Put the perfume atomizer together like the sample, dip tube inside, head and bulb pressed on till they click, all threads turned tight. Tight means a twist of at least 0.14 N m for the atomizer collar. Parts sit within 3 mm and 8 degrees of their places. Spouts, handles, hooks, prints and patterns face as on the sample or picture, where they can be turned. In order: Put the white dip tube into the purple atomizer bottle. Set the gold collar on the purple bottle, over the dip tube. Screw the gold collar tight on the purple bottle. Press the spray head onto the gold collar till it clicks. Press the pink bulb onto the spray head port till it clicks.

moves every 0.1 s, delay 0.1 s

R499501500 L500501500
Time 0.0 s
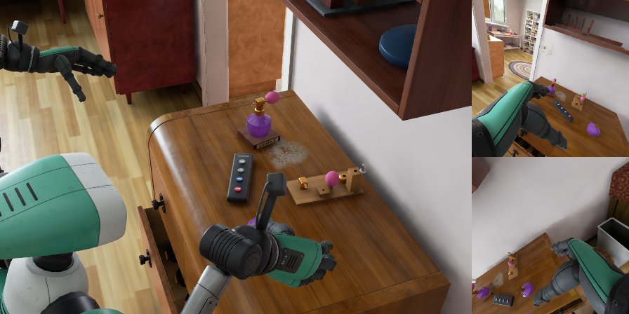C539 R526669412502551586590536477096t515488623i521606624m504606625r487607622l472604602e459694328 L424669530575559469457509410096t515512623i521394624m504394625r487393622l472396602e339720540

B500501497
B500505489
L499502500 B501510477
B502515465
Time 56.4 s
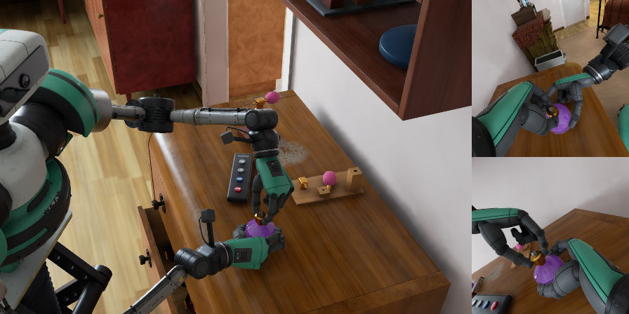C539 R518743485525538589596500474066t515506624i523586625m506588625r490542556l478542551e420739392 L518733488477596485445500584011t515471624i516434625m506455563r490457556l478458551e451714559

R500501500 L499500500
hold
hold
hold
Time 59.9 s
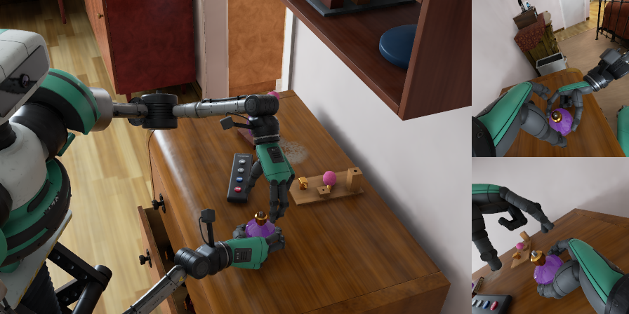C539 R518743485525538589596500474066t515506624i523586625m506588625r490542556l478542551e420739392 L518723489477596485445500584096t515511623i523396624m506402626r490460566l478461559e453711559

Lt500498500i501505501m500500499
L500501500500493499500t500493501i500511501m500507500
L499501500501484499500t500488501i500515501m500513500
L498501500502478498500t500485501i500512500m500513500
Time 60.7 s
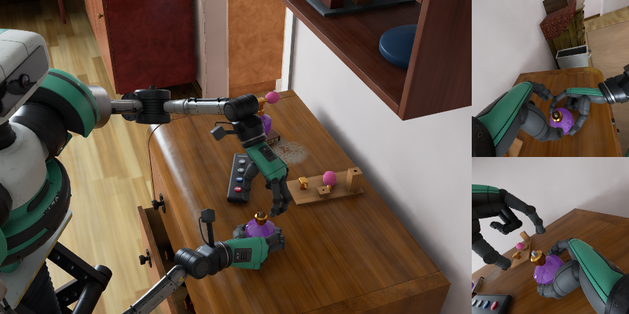C539 R518743485525538589596500474066t515506624i523586625m506588625r490542556l478542551e420739392 L518723488487597481418500557063t515493625i523417625m506413625r490460566l478461559e448711565

L499501499503473499500t500497500i500505500m500505500
L498502499503473500500t500498500m500504500
L499501499503473500500t500501500i500501500m501500500
L500501499503473500500t501494499i500502499m500504499r500500499
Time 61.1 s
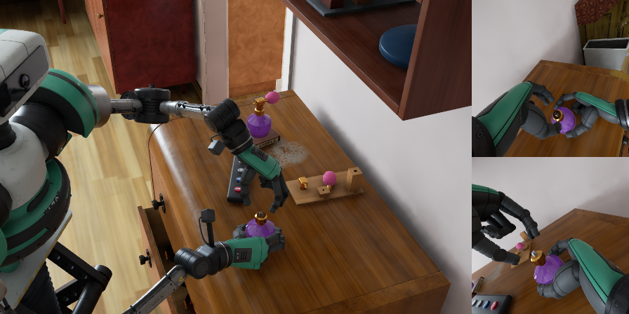C539 R518743485525538589596500474066t515506624i523586625m506588625r490542556l478542551e420739392 L518723488496598482402500520045t515484625i523424625m506423625r490460566l478461559e448711565

L500501499503473501500t500497500i500501500m500501500r500500501
L499501499504473501500t500494500i500504500m500503500r499500500
L499501499504473501500t500501500i500500501m500500501r500500501
L500501499504473501500t500501500i500499500
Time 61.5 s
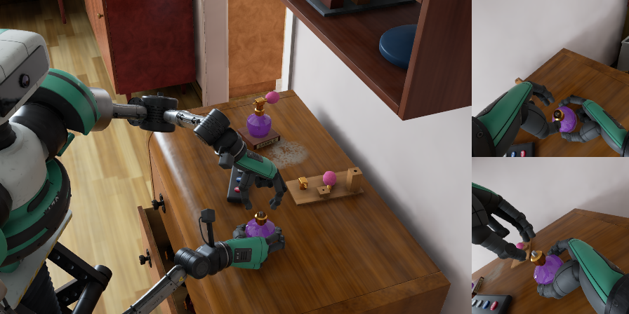C539 R518743485525538589596500474066t515506624i523586625m506588625r490542556l478542551e420739392 L518723488502599486402499480039t515480624i523426625m506426625r490460566l478461559e453713557

L500501499504474501500m500499500e520492476
L500502497503475502500e524464491
L500503498503475503500e526439501
L500502502503474503500e524430499
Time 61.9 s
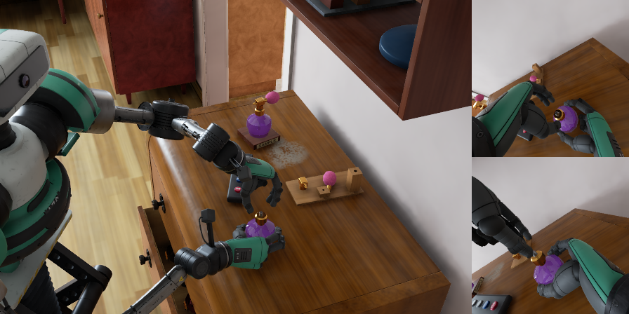C539 R518743485525538589596500474066t515506624i523586625m506588625r490542556l478542551e420739392 L518724487504600492416499445040t515481624i523426625m506426625r490460566l478461559e461708550

L500502503502473503500e519435491
L501501502502472504500e514443485
L501500501502473503500e511451478
L500508501502477502500e507465481
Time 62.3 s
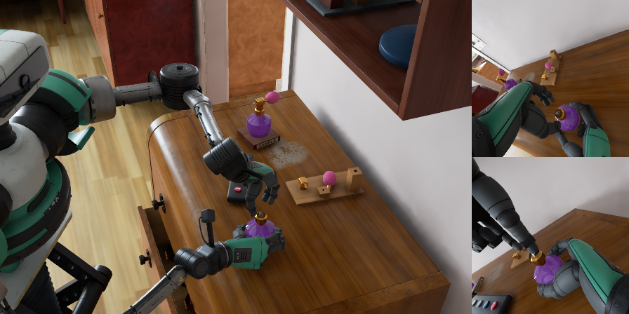C539 R518743485525538589596500474066t515506624i523586625m506588625r490542556l478542551e420739392 L518724488502600497443499418040t515481624i523425625m506425625r490460566l478461559e470682546

L500520501502484502500e505478483
L500525501501492501500e503488489
L501522500500497500500e501490494
L500516500e500494498
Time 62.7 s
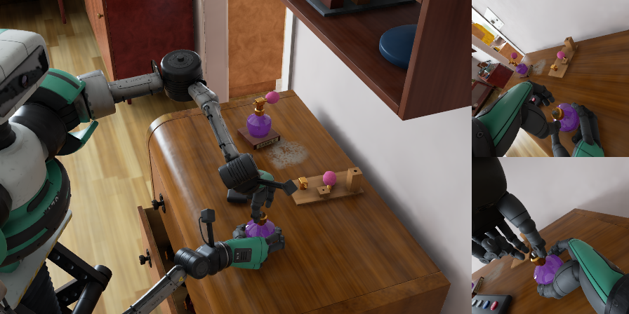C539 R518743485525538589596500474066t515506624i523586625m506588625r490542556l478542551e420739392 L518730488501600500465500406040t515481624i523425625m506425625r490460566l478461559e472673539

hold
L499502500
hold
Lt500499500
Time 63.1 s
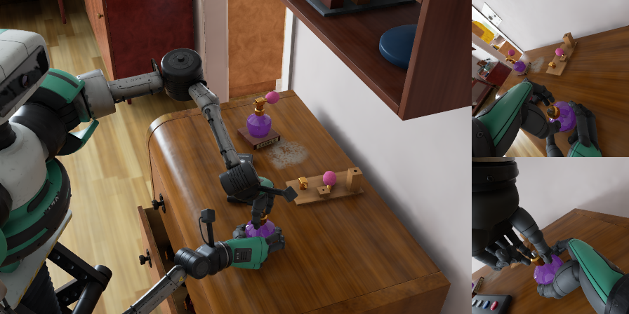C539 R518743485525538589596500474066t515507624i523586625m506588625r490542556l478542551e420739392 L518734488501600500466500406040t515481624i523425625m506425625r490460566l478461559e472672539

Rt501531496i500485499m499485498r500501500 Lt500495500i500505500m500505500
Rt501533495i500484499m499484497
Rt502534494i499483498m499483497 Lt500495500i500505500m500505500
Lt500496500i500505500m500505500
Lt500496500i500505500m500505500
